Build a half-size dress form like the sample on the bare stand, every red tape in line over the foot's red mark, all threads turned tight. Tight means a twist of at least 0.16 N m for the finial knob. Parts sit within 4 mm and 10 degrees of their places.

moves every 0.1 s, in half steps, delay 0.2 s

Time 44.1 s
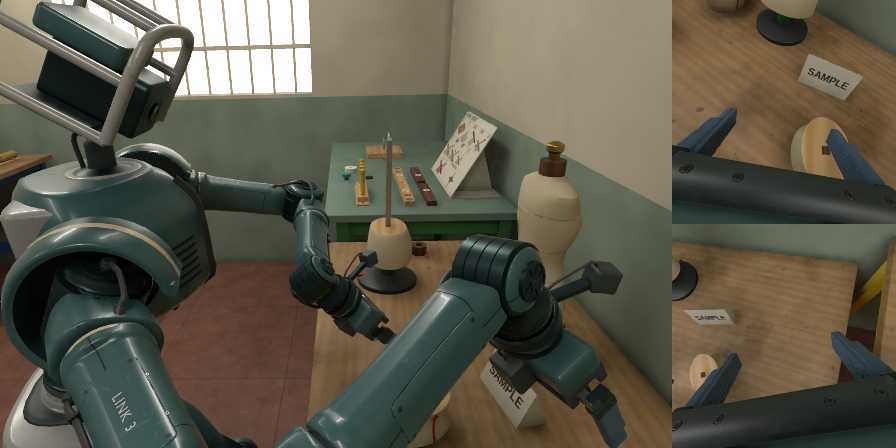C521 R558594353550584521539500408110e476575299 L525628433567568532541502409110e481580488

L505526414500494494500e504490392
L503520432500494496500
L503514452500496498500
L502508474
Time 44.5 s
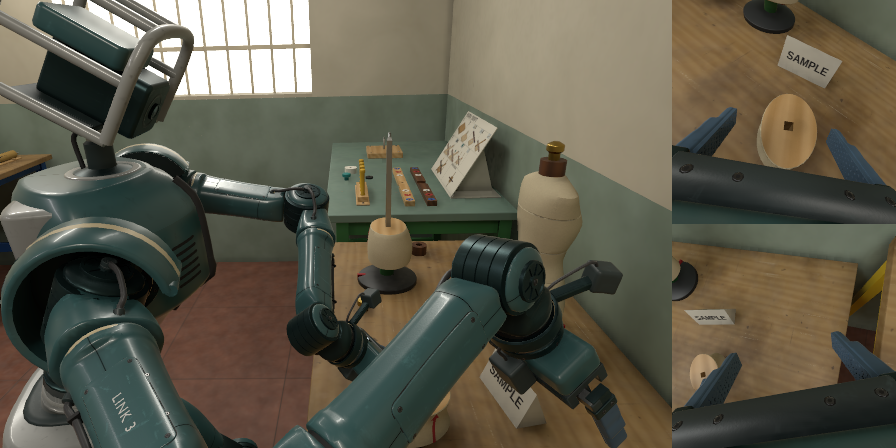C521 R558594352550584521539500408110e476575299 L526634414567564536547500412110e482578465

hold
hold
hold
hold
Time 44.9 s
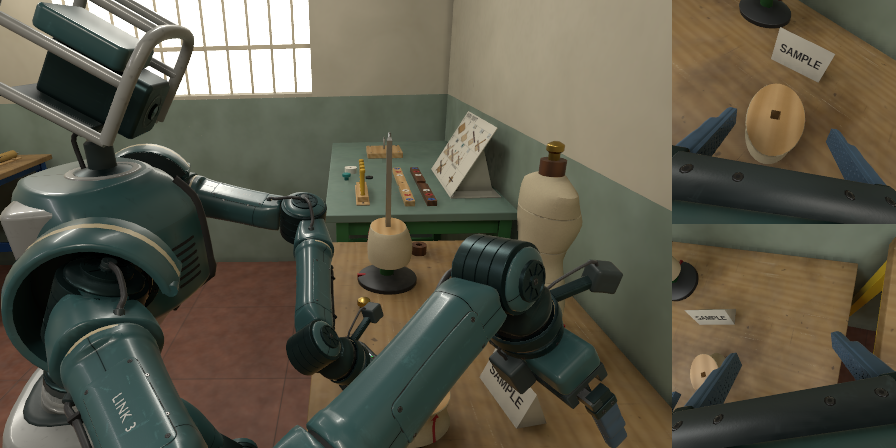C521 R558593353550584521539500408110e476575299 L526635411567564537548500412110e481579461

L510520512500498500500
L522542522500496500500
L528550526500496500500
L526546524
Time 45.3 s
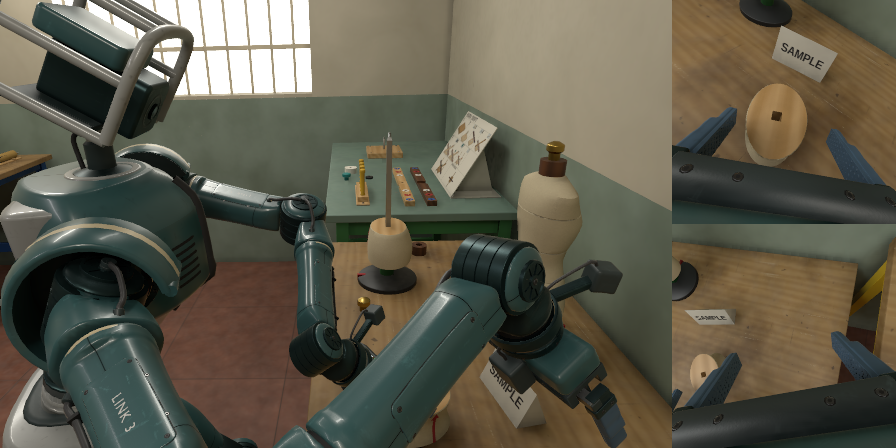C521 R558593353550584521539500408110e476575299 L529639414567564538549500413110e481581462

L526538520500498500500
L524528516
L514514510
L504504504
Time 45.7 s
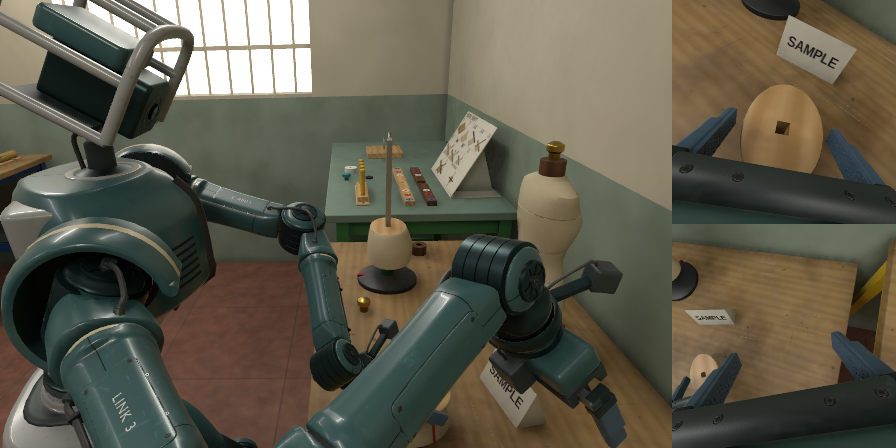C521 R558594353550584521539500408110e476575299 L535648418566564539551500414110e480585463

hold
L500500498500500500460
L500500500500500500460
L500500500500500500460
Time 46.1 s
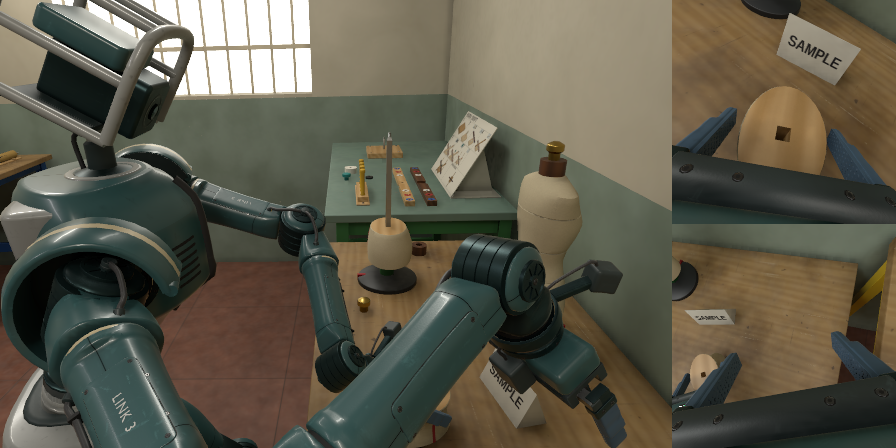C521 R558593353550584521539500408110e476575299 L535648419566564539551500414109e480586463

L500500500500500500460
L500500500500500500460
L500500500500500500490
L500500500500500500490
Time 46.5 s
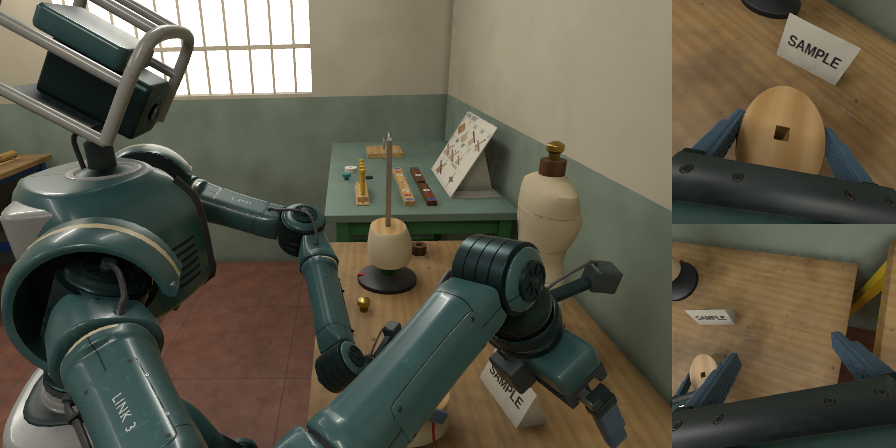C521 R558593353550584521539500408110e476575299 L535648419566564539551500414092e480586463

L500500500500500500490
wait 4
L500472500500502500500
L500442500500504500500
L502418498500514500500
L502406496500524500500
L502406496500530500500
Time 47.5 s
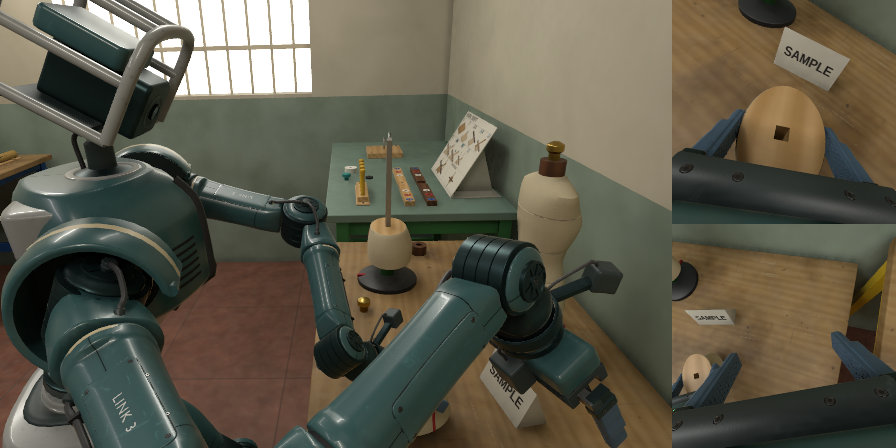C521 R558594353550584521539500408110e476575299 L535638418568564535546500411092e482579467

L502414494500534500500
L504416494502536498500
L504418494500536498500
L502420494500536500500
